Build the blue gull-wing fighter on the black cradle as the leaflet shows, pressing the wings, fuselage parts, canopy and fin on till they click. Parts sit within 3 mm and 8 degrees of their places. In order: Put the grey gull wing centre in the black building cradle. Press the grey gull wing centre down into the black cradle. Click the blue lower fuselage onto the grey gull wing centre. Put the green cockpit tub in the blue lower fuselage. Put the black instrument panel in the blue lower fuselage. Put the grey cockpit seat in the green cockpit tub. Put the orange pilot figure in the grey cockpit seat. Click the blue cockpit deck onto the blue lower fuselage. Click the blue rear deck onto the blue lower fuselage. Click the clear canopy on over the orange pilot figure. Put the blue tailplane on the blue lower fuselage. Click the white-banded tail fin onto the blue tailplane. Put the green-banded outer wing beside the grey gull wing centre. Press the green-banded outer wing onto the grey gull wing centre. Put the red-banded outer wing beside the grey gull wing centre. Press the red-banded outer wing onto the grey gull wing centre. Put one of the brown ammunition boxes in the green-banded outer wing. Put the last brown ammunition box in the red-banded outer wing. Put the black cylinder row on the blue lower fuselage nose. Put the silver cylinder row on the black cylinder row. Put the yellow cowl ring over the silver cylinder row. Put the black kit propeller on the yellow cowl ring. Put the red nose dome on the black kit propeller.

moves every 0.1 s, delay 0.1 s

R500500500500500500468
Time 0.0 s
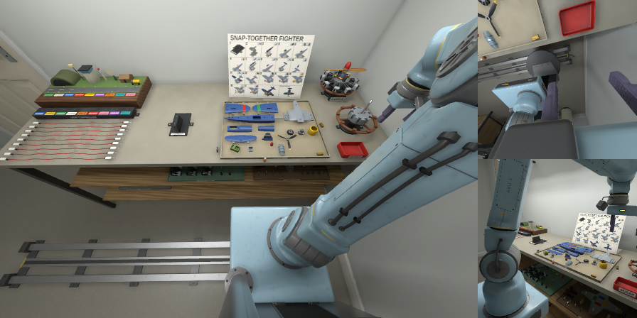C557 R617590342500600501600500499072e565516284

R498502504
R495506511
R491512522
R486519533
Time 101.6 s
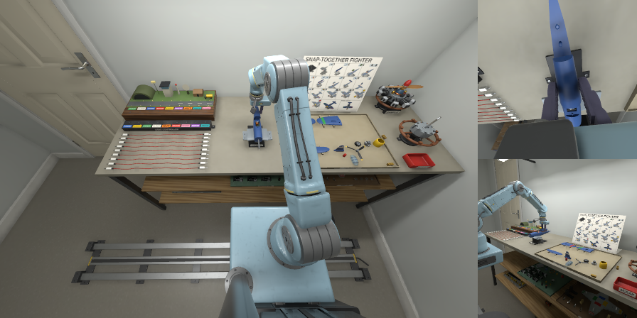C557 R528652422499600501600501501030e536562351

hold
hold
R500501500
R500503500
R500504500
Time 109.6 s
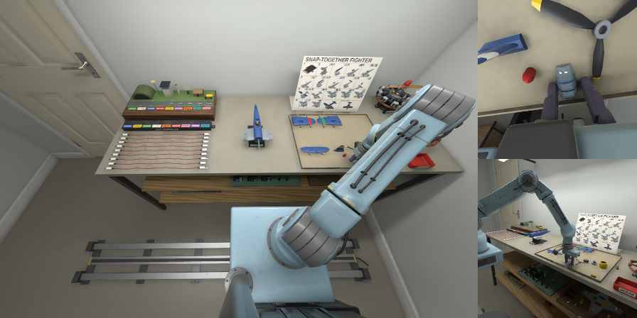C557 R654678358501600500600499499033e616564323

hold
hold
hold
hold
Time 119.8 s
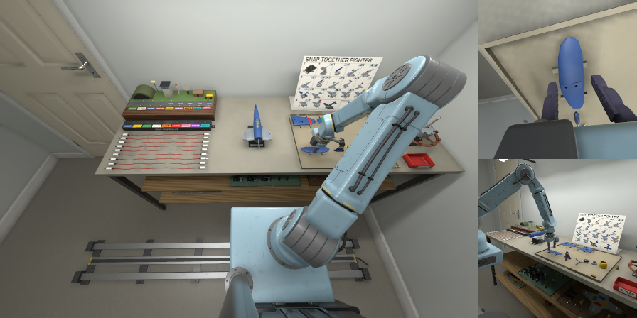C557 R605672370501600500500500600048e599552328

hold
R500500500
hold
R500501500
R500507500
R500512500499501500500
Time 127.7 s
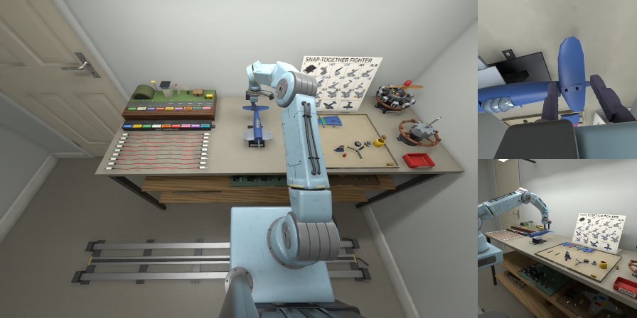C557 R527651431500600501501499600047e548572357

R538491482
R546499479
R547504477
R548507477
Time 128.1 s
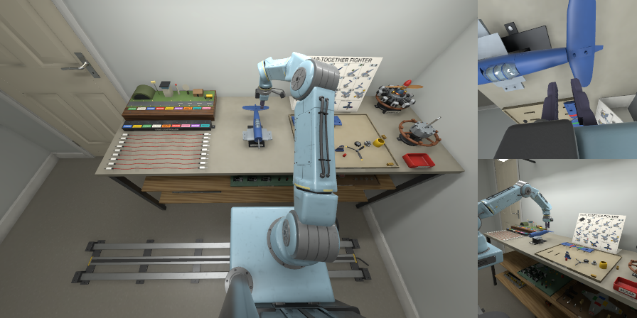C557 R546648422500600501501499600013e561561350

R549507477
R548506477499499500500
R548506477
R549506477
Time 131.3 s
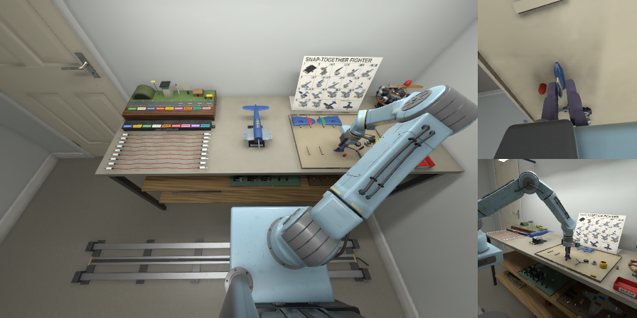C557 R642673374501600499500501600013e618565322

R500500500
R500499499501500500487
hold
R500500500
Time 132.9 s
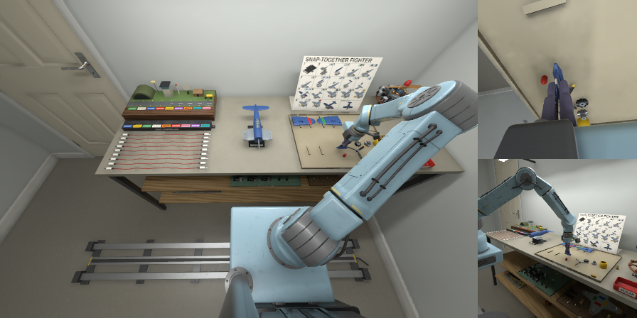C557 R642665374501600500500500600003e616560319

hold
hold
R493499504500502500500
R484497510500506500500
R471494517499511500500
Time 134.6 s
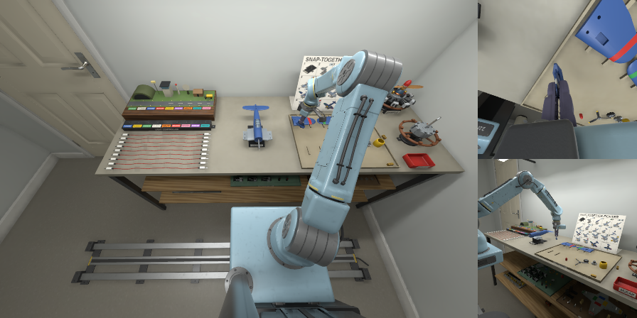C557 R585653407500600500574500567003e574555343

R455491525500519501500
R455491525500519500500
R454492525500518500500
R455492525500518500500
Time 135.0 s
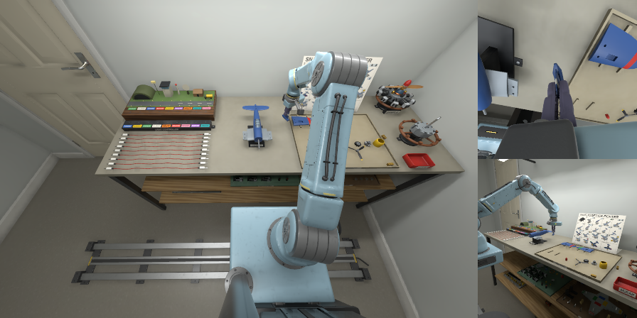C557 R564649420499600501591500542003e560559349

R455491525500519500500
R456492525500518500500
R456492525500518500500
R459494523500517501500
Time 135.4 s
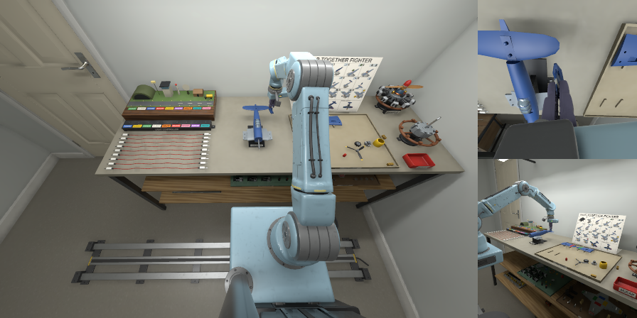C557 R546646430499600501598501518003e547567354

R464496520500515501500
R474500515500509500500
R483504510500503500500
R493504504
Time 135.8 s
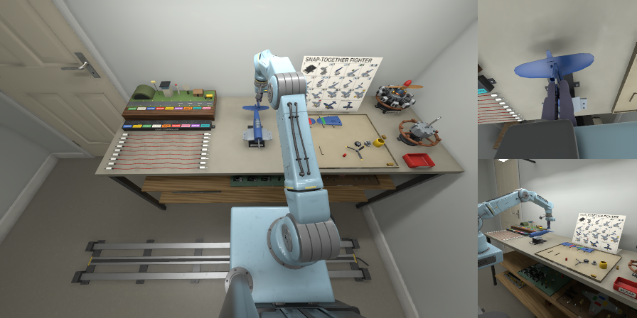C557 R532645438499600501600501500003e539577358

R498503501
hold
hold
R500504500500501500500
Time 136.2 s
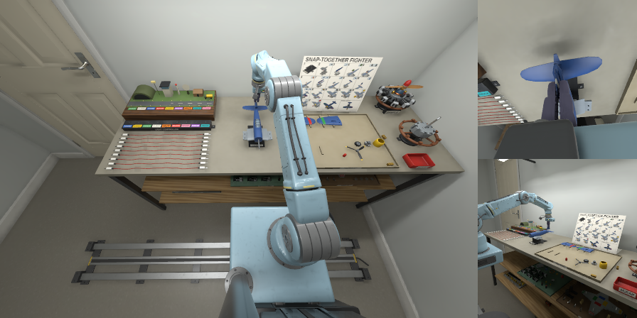C557 R532646438499600501600501500003e539578359

R500507500
R500509500
R500509500
R500511500501500500500
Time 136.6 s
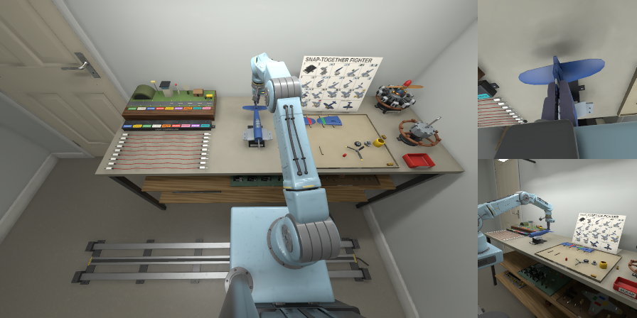C557 R532648439499600501600501499003e539579359

R500515500
R500516500501500500500
R500520500
R500521500
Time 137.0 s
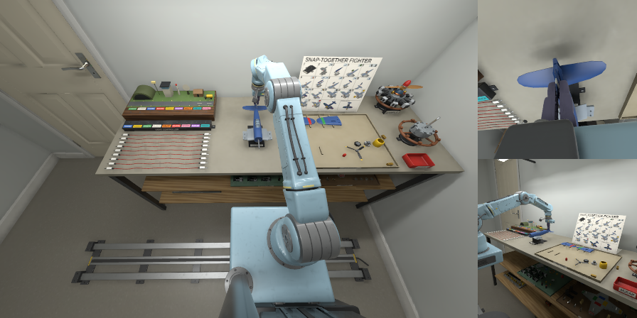C557 R532650440499600503600501499003e539579360

hold
hold
R500514500
R500507499
R500503499
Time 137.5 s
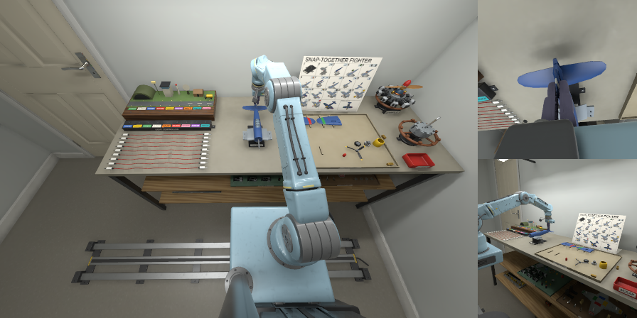C557 R532650439499600503600501499003e539578359

R500500499
R500499499499500500500
hold
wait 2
R499499499499500500510
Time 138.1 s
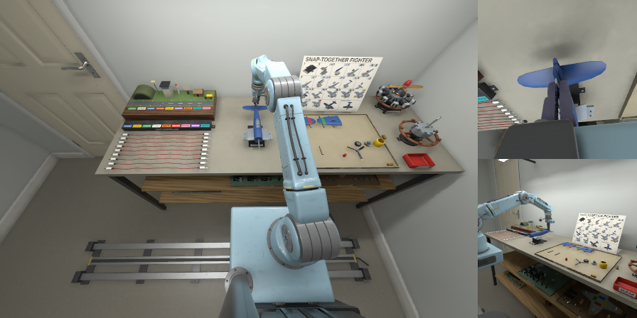C557 R532650439499600503600501499003e539578359

R499499499499500500507
R499500500
hold
hold
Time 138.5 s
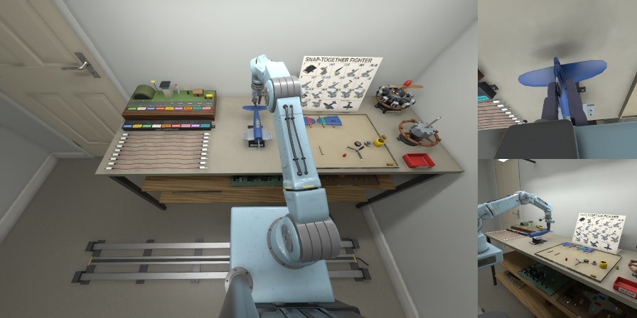C557 R531650439499600502600501499013e539579359

hold
R500495500
R500490500
R500485499
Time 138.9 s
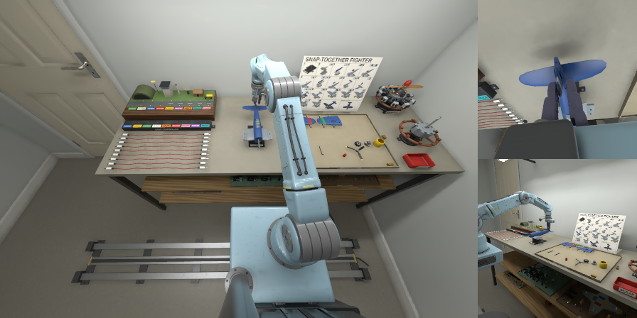C557 R531647439499600502600501499013e539578359

R501484500
R501486500
R500491500
R500495500
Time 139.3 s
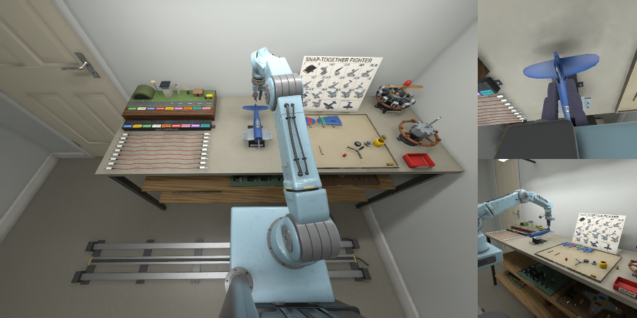C557 R531642439499600502600501499013e539576358

hold
R500500500
hold
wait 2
B500498500
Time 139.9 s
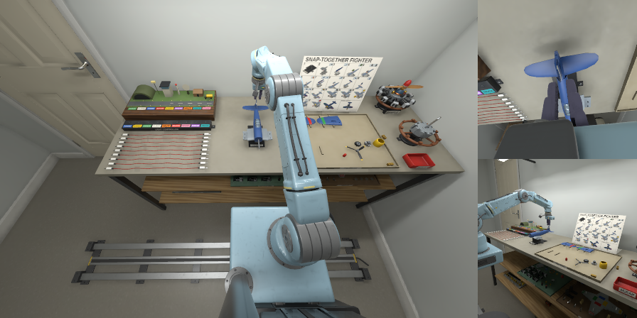C557 R531641439499600502600501499013e539575358

B500489500
B500477500
B500466500
B500455500
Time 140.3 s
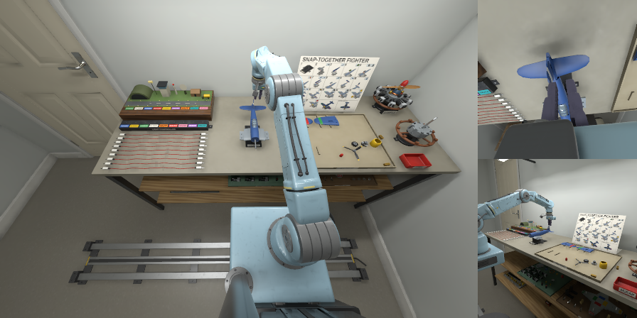C557 R531641438499600502600501499013e539575358

B500447500
B500441500
B501438500
B501438500
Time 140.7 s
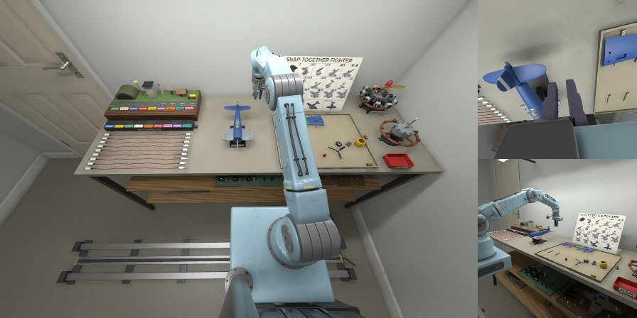C557 R531641439499600502600501499013e535575358

B500439500
B500442500
B500449500
B500456500
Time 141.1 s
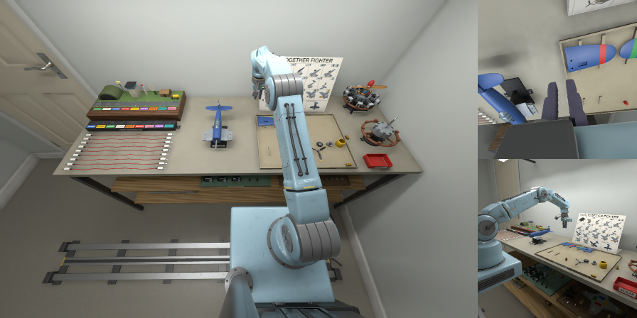C557 R531641438499600502600501499013e538576358

B500466500
B500477500
B500489500
hold
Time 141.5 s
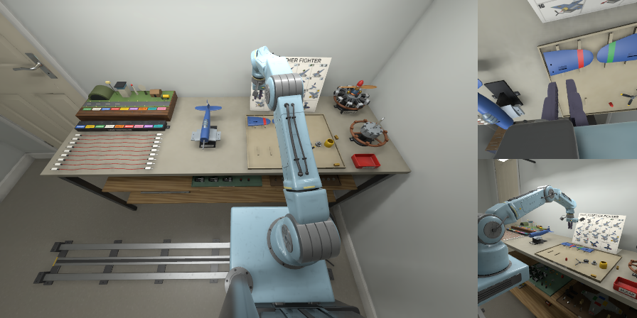C557 R531641439499600502600501499013e538576358

hold
hold
hold
hold
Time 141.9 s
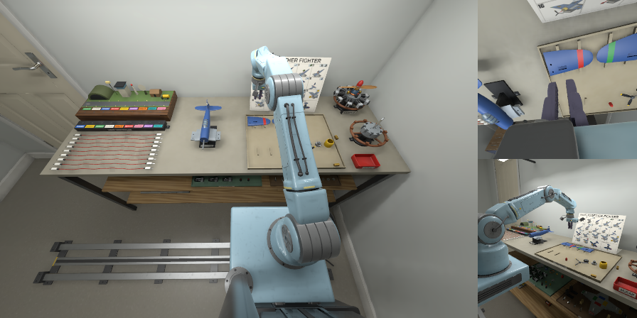C557 R531641439499600502600501499013e539575358

R503502500500503500540
R506504500500507500540
R511507501500512500540
R514510501499516500540
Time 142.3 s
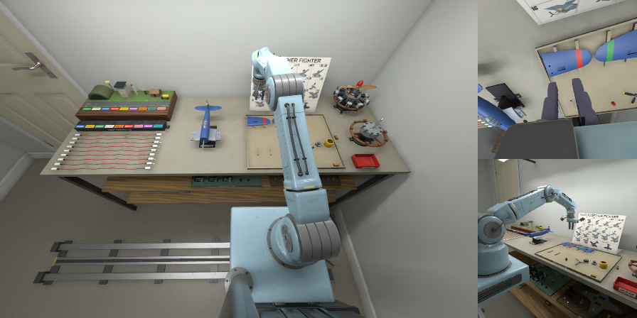C557 R534643439499600502599501489035e540576358

R516511501499518500538
R517512500500518500500
R517511500500518500500
R517510501500518500500
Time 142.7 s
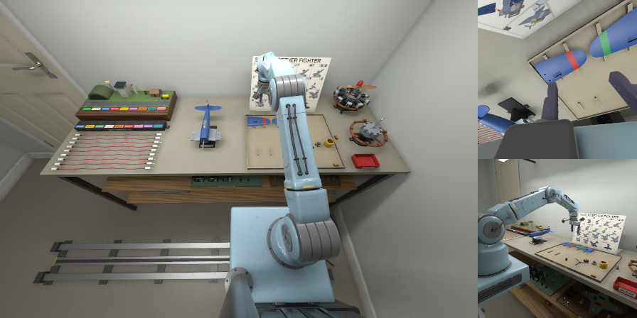C557 R541648439499600502593501463072e542577359

R518511501499519500500
R517511501499519500500
R517512501500519500500
R516512501500518500500
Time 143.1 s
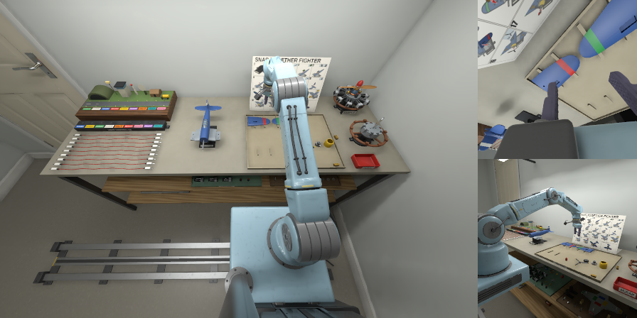C557 R548653439500600501579501438072e545580360

R518511500500518500500
R517511501500518500500
R517511500500519500500
R517512501499519500500
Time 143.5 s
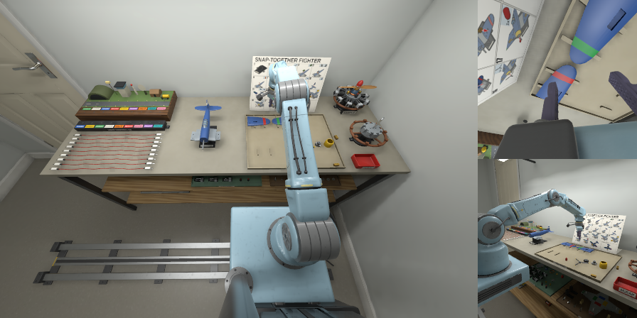C557 R556657439500600502558501419072e547583361

R517511501499518500500
R517511501500518500500
R517511500500518500500
R517511501500518500500
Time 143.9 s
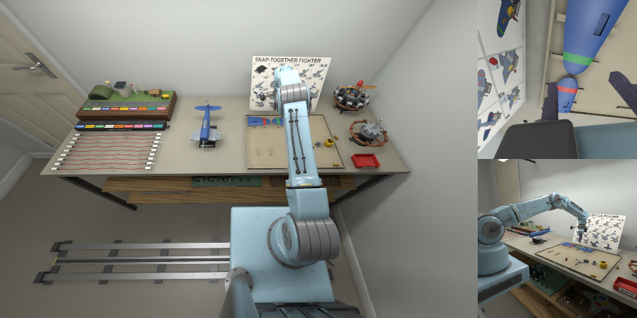C557 R564662439500600501533501406072e550587363

R516512501500519500500
R516512500500518500500
R515512500500517500500
R513511501500515500500
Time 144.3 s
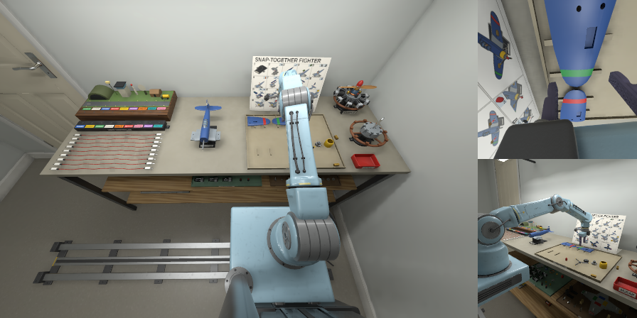C557 R570667440500600501507501400072e553591364

R509511501499511500500
R505510500499506500500
R502507500
hold
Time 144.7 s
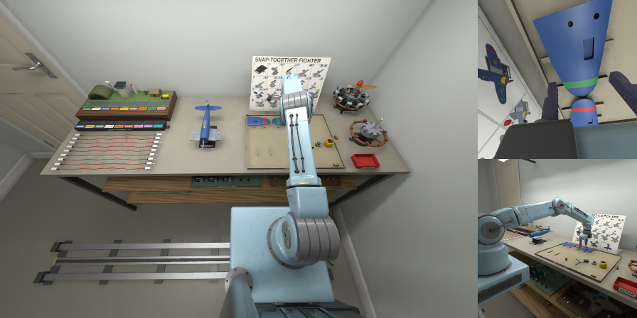C557 R573672440500600500496500400072e555596364

hold
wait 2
R500504500
R500509500501501499500
R500512500
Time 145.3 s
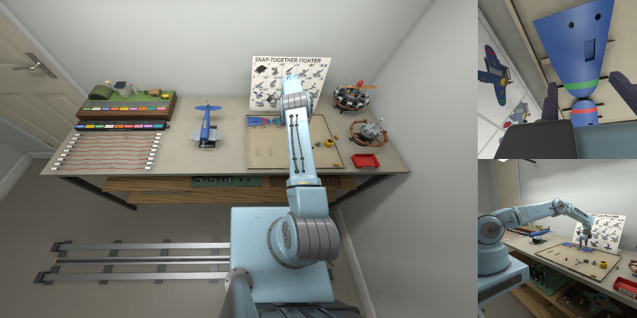C557 R573673440500600500496500400072e555596365

R499511499500500500500
R500509499
R500507500
hold
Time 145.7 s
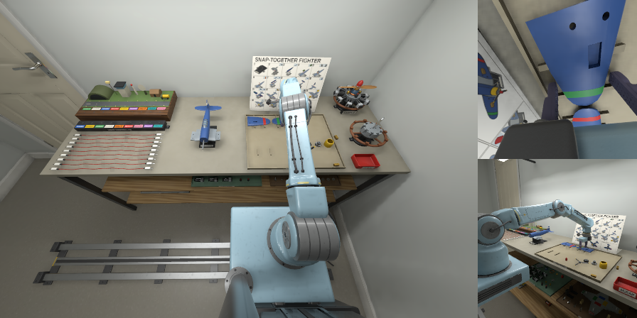C557 R573677440501600501495501400072e555599365

hold
R500499500500500500460
R500500500500500500460
R500500500500500500460
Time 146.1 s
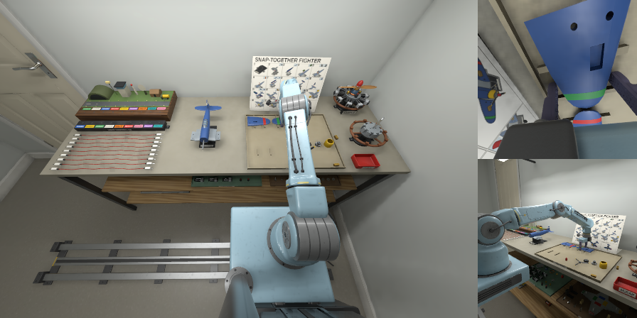C557 R573678440501600500495501400067e555599365

R500500500500500500490
R500500500500500500490
R500500500500500500490
hold
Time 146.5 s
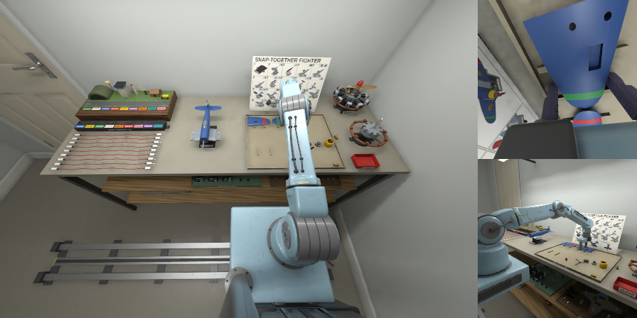C557 R573678440501600500495501400066e555599365

R500496500
R500492500
R500487500
R500484500
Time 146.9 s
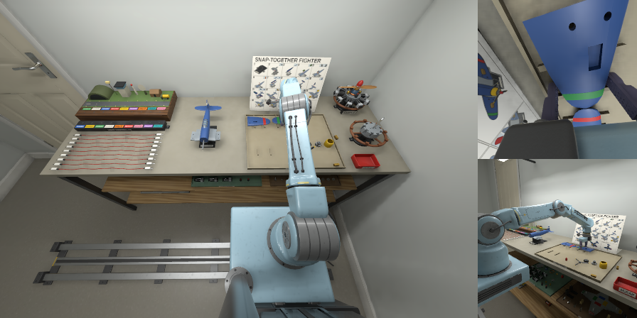C557 R573675440501600501495501400066e554597365

R500486500
R500490500
R500496500
hold
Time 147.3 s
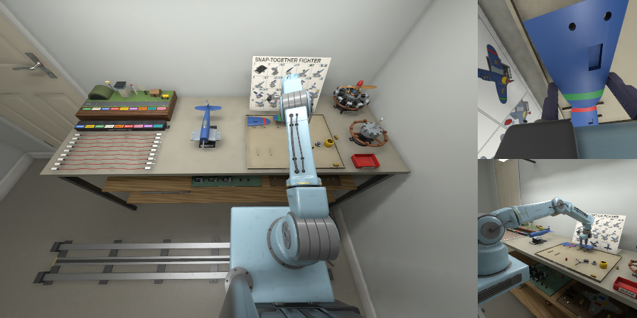C557 R573670440501600501495501400066e554594364

hold
B500502500
B500510500
B500523500
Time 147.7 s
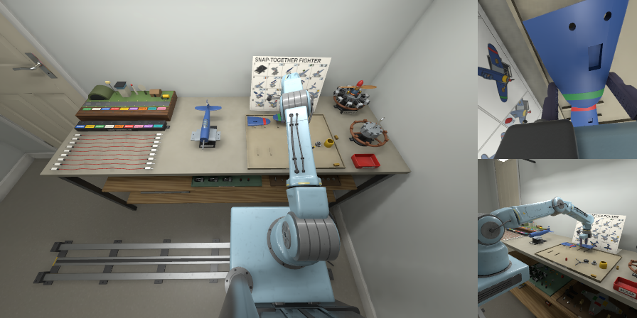C557 R573670440500600501495501400066e555594364

B500533500
B500532500
B500520500
hold
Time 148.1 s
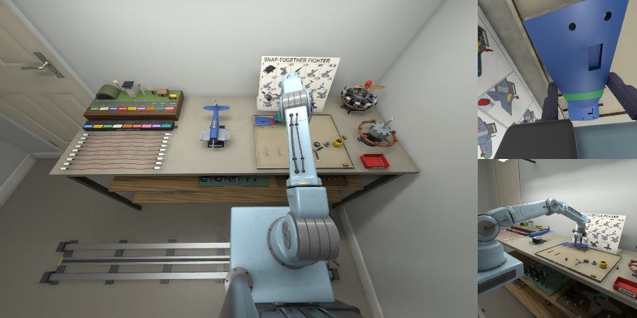C557 R573670440501600501495501400066e555594364

hold
hold
hold
hold
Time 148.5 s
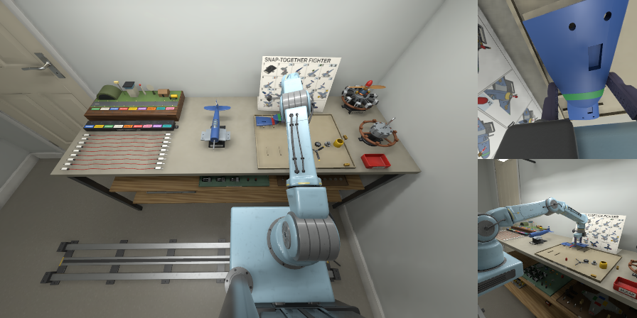C557 R573670440501600501495501400066e554594364

R499499500
R495493498
R489485496
R479474494500500501500
R472465492
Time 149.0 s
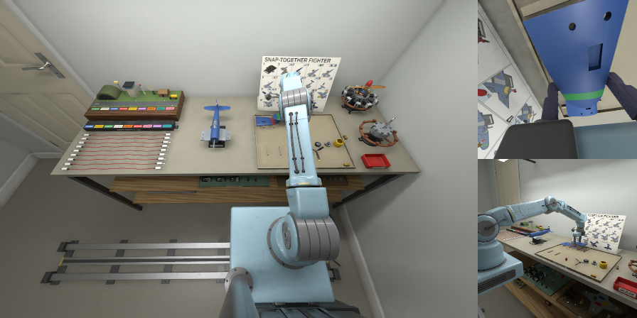C557 R570666438500600501495501400066e551587363

R465461490500500501500
R463464489499500501500
R459471488499500501500
R454478487500500501500
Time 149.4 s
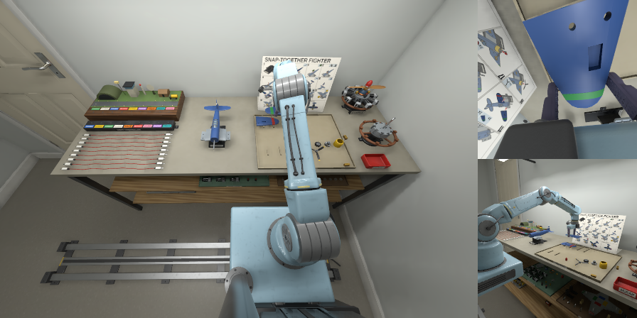C557 R555650434498600500495500400066e540573357

R450487485500499501500
R450494485
R449498485500500501500
R449499485500500502500
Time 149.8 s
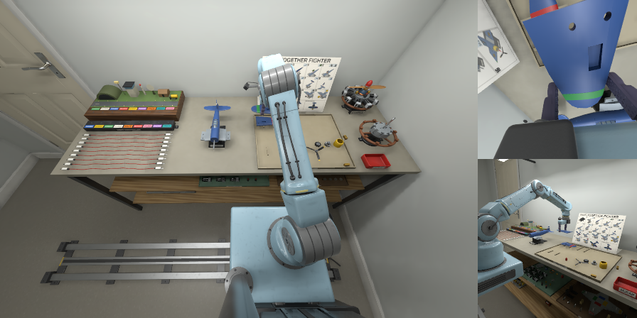C557 R533645428497600501496501400066e528566351

R448500484
R449500485499500501500
R448500485500500502500
R449501485
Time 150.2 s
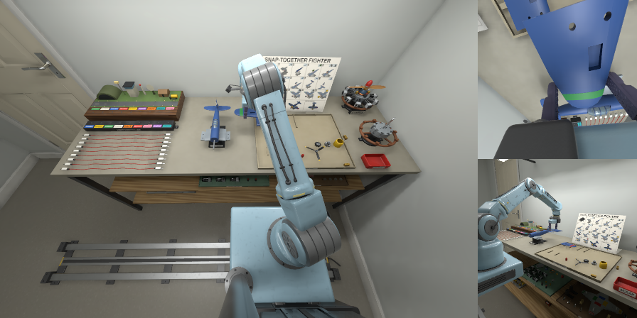C557 R510645422495600501495500400066e516564346

R449500484500500501500
R448500484500500501500
R449500485
R449500485500500502500
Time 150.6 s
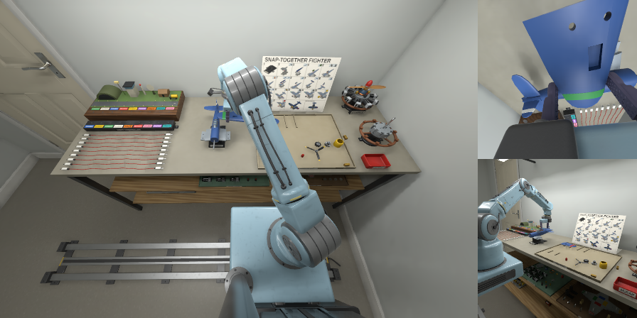C557 R488645416493600501495501400066e505565341

R449500485
R449499484
R448500484500499501500
R449501485
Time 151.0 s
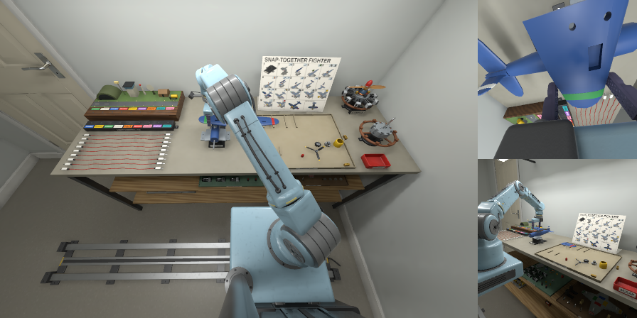C557 R462645409491600501496501400066e495569337

R450503485500500502500
R453509485
R467520490500500502500
R480531495
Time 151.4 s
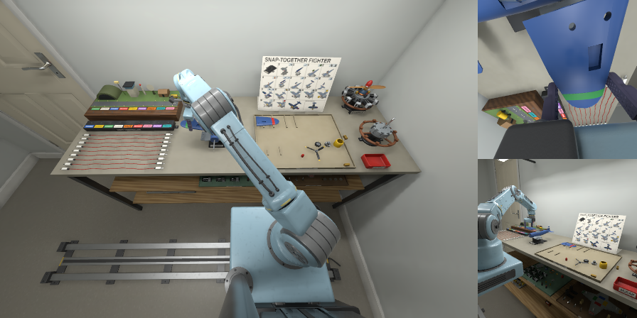C557 R444648404489599501496501400066e486577334

R493529498
R498521499
R501511500
hold
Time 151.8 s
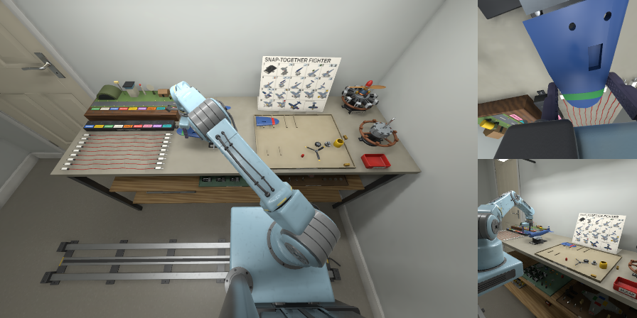C557 R441659403488599501496501400066e484582335

hold
hold
R500500500
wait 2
R500502500
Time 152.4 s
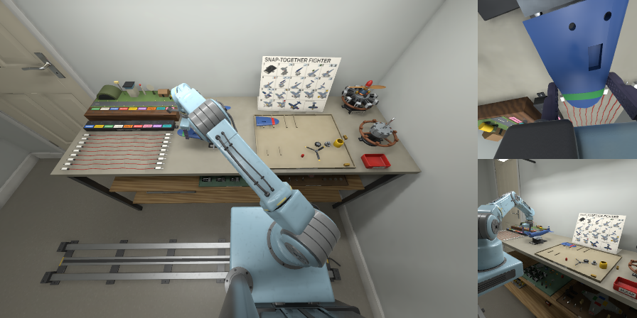C557 R441660403488599501496501400066e484582335

R500503501
R500504501
R500504500
R500504500
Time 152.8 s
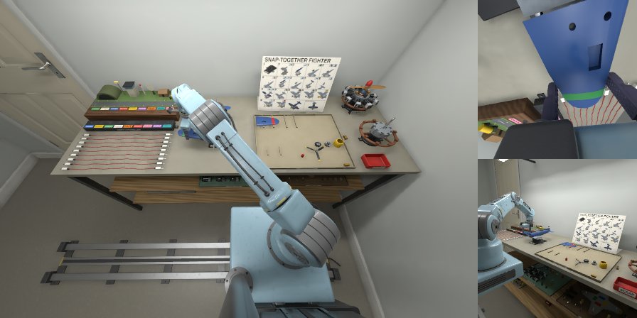C557 R441661403488599501496501400066e484584336

R500504500
R501505500
R500505500
R500504500
